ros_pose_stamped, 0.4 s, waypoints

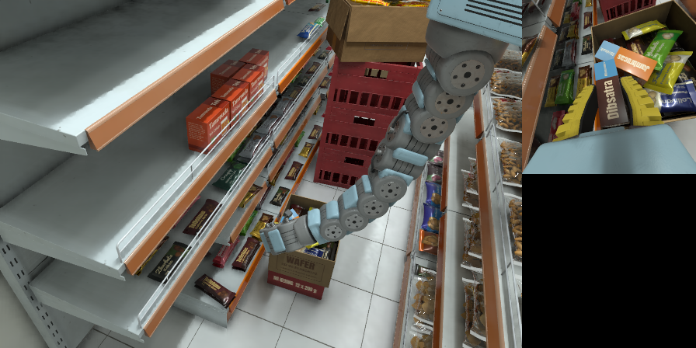R 481 72 310, 43 -68 -59, -85 -53 0, 36. Base. Camera -211 831 1411, 57 -52 -63, -64 -77 4
pose: {position: {x: 0.4814, y: 0.0723, z: 0.3098}, orientation: {x: 0.781, y: -0.432, z: 0.395, w: 0.219}}
gripper: {position: 0.0360}
base: {forward: 0.0000, left: 0.0000, turn_left: 0.000}

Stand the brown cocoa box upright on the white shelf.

pose: {position: {x: 0.4806, y: 0.0726, z: 0.4062}, orientation: {x: 0.780, y: -0.427, z: 0.401, w: 0.218}}
gripper: {position: 0.0047}
